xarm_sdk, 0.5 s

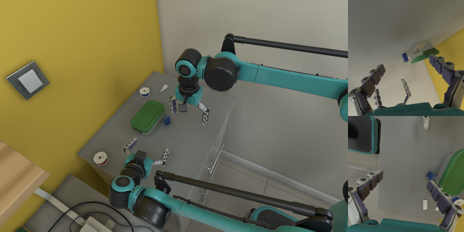R 715 -124 120, -1 0 -100, 100 0 -1, 116. L 805 23 62, 25 -83 -49, 97 20 16, 116. Camera 510 305 720, 34 -53 -78, -87 -48 -5
right.set_servo_cartesian([714.8, -124.0, 120.2, -179.7, -0.1, 90.2])
right.set_gripper_position(850)
left.set_servo_cartesian([804.9, 23.4, 61.6, 161.9, 58.8, 86.0])
left.set_gripper_position(850)

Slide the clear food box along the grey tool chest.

right.set_servo_cartesian([714.6, -124.3, 120.1, -179.7, -0.1, 90.1])
left.set_servo_cartesian([871.0, -4.1, 45.6, 179.0, 67.5, 116.7])
